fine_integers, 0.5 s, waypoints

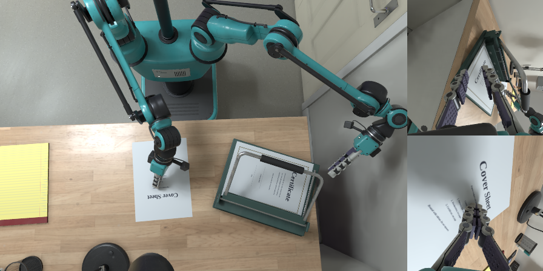R 637 -35 929, 52 -27 -81, 73 -37 58, 0. L 614 594 1003, 60 -60 -54, 38 -38 84, 30. Camera 665 144 2076, -17 0 -98, 3 100 -1
63692,-3482,92946,21975,13475,4293,0,61376,59430,100278,20069,8355,4537,2982

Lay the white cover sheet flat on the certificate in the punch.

57163,-12239,92490,17947,19704,6229,19,61432,59398,100242,20072,8361,4529,2982
